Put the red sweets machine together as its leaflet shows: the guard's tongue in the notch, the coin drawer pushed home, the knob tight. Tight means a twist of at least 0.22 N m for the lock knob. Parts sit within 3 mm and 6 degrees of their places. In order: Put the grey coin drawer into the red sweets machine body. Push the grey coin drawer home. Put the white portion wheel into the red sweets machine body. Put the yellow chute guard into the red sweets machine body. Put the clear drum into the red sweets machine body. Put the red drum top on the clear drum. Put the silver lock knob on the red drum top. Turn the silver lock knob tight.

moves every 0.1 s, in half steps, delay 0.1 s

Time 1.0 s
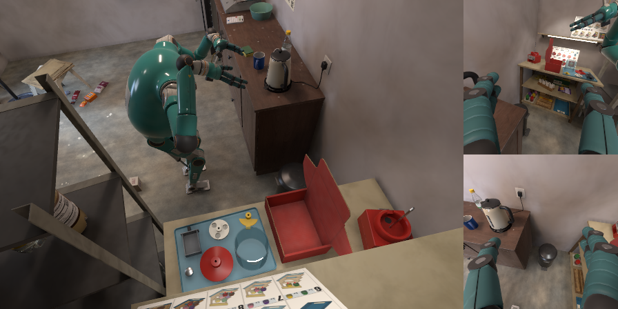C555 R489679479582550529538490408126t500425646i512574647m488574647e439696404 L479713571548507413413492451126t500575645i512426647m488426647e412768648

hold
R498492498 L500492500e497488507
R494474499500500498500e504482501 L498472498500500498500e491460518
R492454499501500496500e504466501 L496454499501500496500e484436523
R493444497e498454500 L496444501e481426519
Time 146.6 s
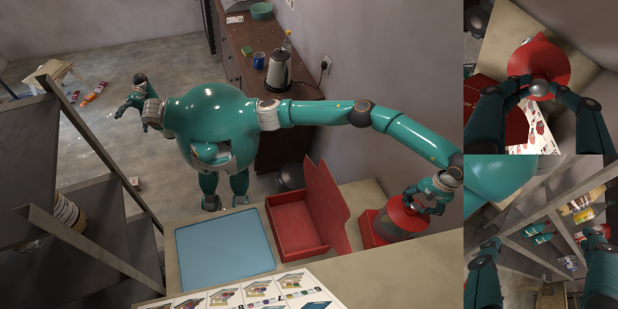C555 R371710445498524403451415480126t500425646i512574647m488574647e396763478 L636708338500600500556500417025t500521645i512479646m488478646e594660399

L491500497500616500500
L492498499500618498500
L490498500500618498500
L490498502500618500500
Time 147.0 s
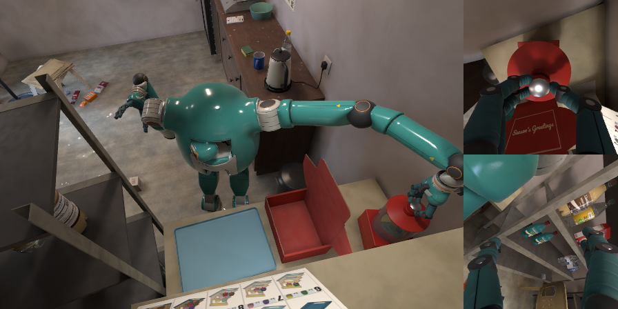C555 R371710444498524403451415480126t500425646i512574647m488574647e396763478 L636709337500600500473500404025t500521645i512479646m488478646e594661399

L492498503500618500500e499496506
L493498505500618500500
L493498505502616498500
L493500507502616498500
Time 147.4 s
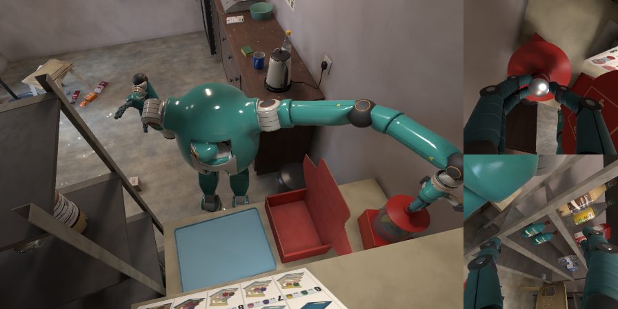C555 R371710444498524403451415480126t500425646i512574647m488574647e396763478 L635709337500600500414500449025t500520645i512478646m488478647e594660399

L495498507500616500500
L497498507500616500500
L499500506502618500500t500487495i500512496m500513495
L499500506502610500500
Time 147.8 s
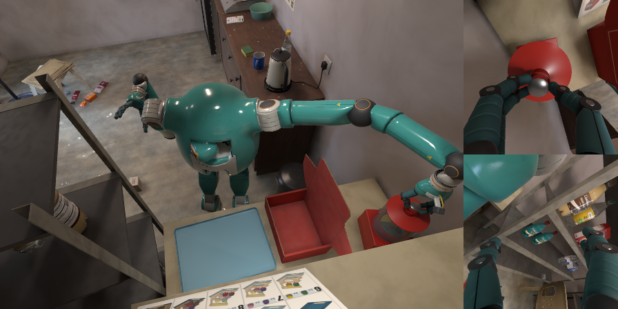C555 R371710444498524403451415480126t500425646i512574647m488574647e396763478 L635709338500600500409500542025t500519644i512478646m488477647e595661401

L501498506502568500500
L499498504500526500500
hold
hold
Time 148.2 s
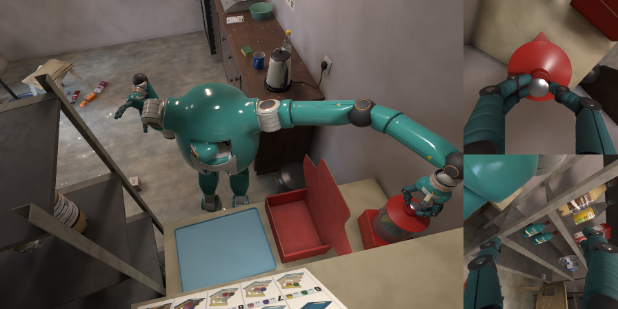C555 R371710444498524403451415480126t500425646i512574647m488574647e396763478 L635709338500600500435500576025t500519644i512478646m488477646e595662401

L500500502500500500500
hold
L498498502
hold
Lt500489496i500510497m500511497
L498498502500496500500t500495499i500504499m500505499
L499498504500490500500t500501500i500499500m500499500
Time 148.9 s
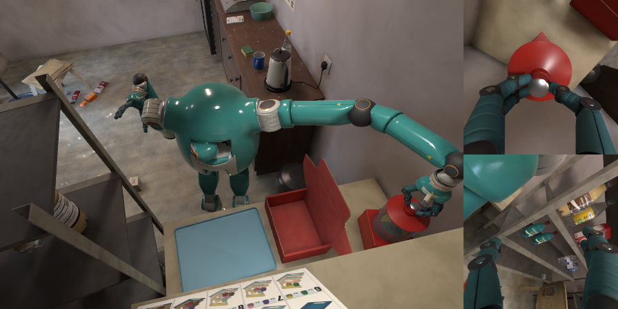C555 R371710444498524403451415480126t500425646i512574647m488574647e396763478 L635709338500600500435500576025t500520644i512478646m488477646e595662401

L501498504502472502500t500502500i500498500m500498500
L500498502500450502500t500503500i500497500m500498500
L500500502500422500500t500504500i500497500m500497500
L500500502500400500500t500506501i500497500m500496500
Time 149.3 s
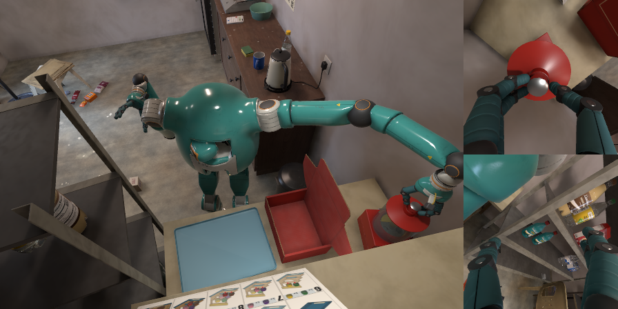C555 R371710444498524403451415480126t500425646i512574647m488574647e396763478 L635708338500600500421500561030t500522645i512474647m488474647e595662401

L500500500500390502500t500506501i500497500m500498500
L500500498498388502500
L499500496498388502500t500503500i500499500m500501500
L500498498500386502500i500501500
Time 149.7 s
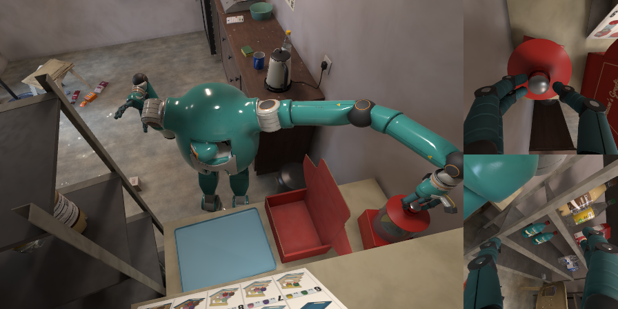C555 R371710444498524403451415480126t500425646i512574647m488574647e396763478 L635708339499600500402499478040t500528646i512471647m488471647e595662401

L500498500500386502500i500501500
L502500500500388500500e496492501
L502500500500388500500
L502498498500386500500
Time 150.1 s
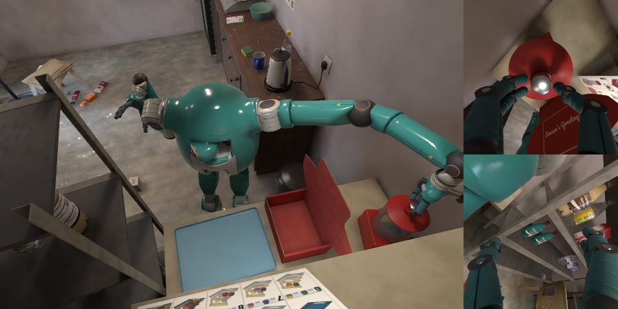C555 R371710445498524403451415480126t500425646i512574647m488574647e396763478 L635708338500600500451500413041t500529645i512472647m488472647e595662401

L502500500500386502500
L502502500498388502500
L500502502498388500500
L500500502500386500500
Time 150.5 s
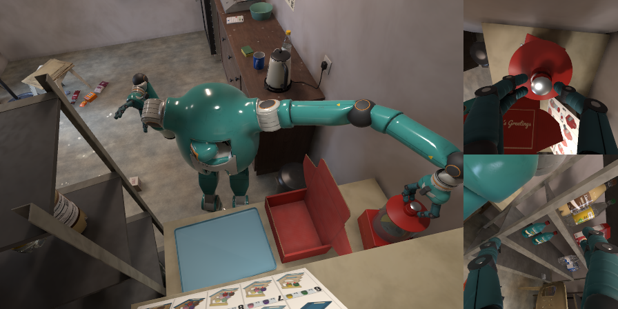C555 R371710444498524403451415480126t500425646i512574647m488574647e396763478 L635708338500600499532499405041t500529645i512472647m488472647e595661400

L500498500500386502500
L502500500500388502500
L502500502500388502500e497496496
L500500502500386502500
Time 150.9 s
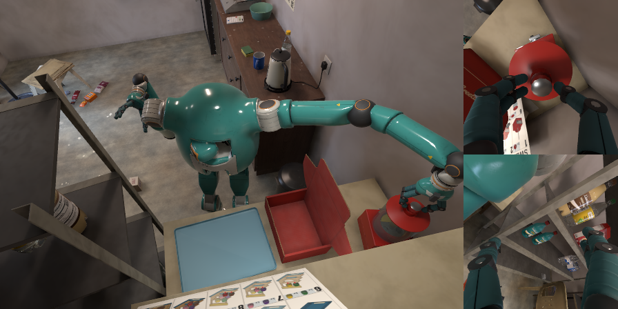C555 R371710445498524403451415480126t500425646i512574647m488574647e396763478 L635708338500600500587500452041t500529645i512472647m488472647e595662400

L498498500498386500500
L498500502500390500500
L500500502500424502500
hold
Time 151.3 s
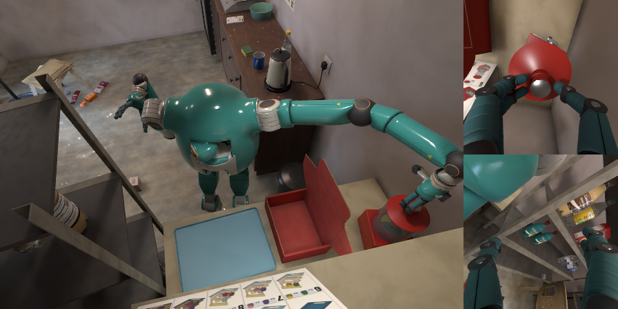C555 R371710445498524403451415480126t500425646i512574647m488574647e396763478 L635708339501600500595499532041t500529645i512472647m488472647e595661401

L500500500500494500500
L500500500
hold
hold
L502500500
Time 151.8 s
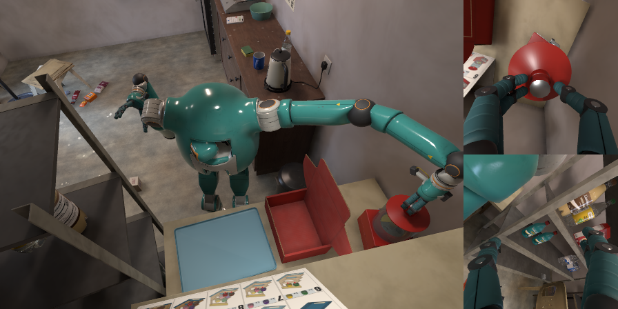C555 R371710445498524403451415480126t500425646i512574647m488574647e396763478 L635708339500600500589499545041t500529645i512472647m488472647e595661401

L504500497
hold
hold
hold
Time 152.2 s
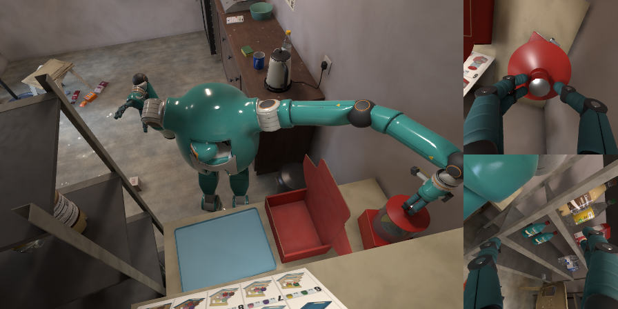C555 R371710445498524403451415480126t500425646i512574647m488574647e396763478 L636708338500600500589499545041t500529645i512472647m488472647e594661400

L500500502500506500500t500493500i500507500m500507500
L500500500500516500500t500488500i500512500m500512500
L500500500500540500500t500488500i500512500m500512500
L500500500500564500500t500492500m500501500
L500502500500590498500t500488495i500508496m500509496e500496502
